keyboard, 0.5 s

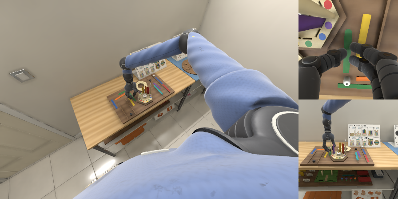R -165 824 612, 1 100 -1, -81 0 -59, 3, tips 0 -13 176, 15 12 178, -15 12 178. Base. Head -20 55. Camera 887, 0 82 57, 100 0 0

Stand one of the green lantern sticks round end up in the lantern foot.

> f12
